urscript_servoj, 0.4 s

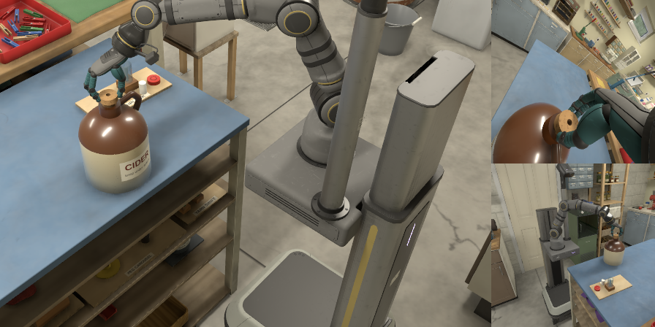R joints -50 19 -13 83 24 44 -30, 435 370 245, -1 3 -100, 55 84 2, 34, tips 12 14 104, 18 61 105, 3 60 105. Torso joints 553. Base. Camera -471 1034 1099, 43 -57 -70, -77 -64 5
servoj([-0.8650, 0.3274, -0.2310, 1.4557, 0.4221, 0.7731, -0.5274])
rq_move(148)
set_thumb([0.012, 0.014, 0.104])
set_index([0.018, 0.061, 0.105])
set_middle([0.003, 0.060, 0.105])
set_torso([0.553])
set_base([0.000, 0.000, 0.0000])

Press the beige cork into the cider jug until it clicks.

servoj([-0.8623, 0.3301, -0.2260, 1.4757, 0.4295, 0.7521, -0.5368])
rq_move(196)
set_thumb([0.014, 0.035, 0.099])
set_index([0.017, 0.047, 0.102])
set_middle([0.004, 0.053, 0.103])
set_base([0.000, 0.000, 0.0003])
